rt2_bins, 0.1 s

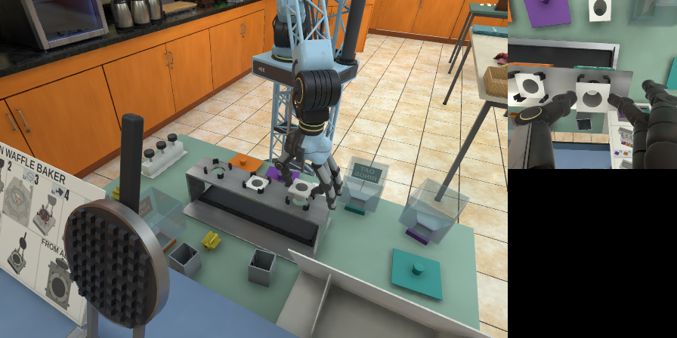R 571 465 196, -1 -1 -100, -27 96 0, 52, tips 0 -39 176, 30 94 176, 0 37 178, -30 94 176. Camera 1123 800 732, -58 -54 -61, -69 72 2

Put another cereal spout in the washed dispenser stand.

0 128 129 127 130 127 128 192 128 128 128 128 128 128 128 128 128 128 128 128
